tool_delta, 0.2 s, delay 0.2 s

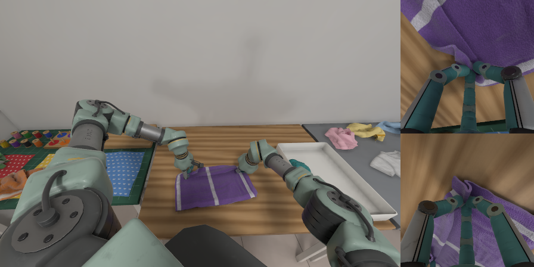R 208 633 475, -8 94 33, 3 33 -94, 2, tips 0 -16 147, 6 1 147, -4 0 148. L -64 628 462, 11 99 11, 4 11 -99, 3, tips 0 19 145, 4 -2 145, -5 3 147. Base. Head 37 39. Camera 1443, 0 63 77, 100 0 0

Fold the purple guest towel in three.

R501504501498501500514t500518491i476489483m526487480 L499504502498499500512t500486493i481510486m526509482 B500500500 E500500
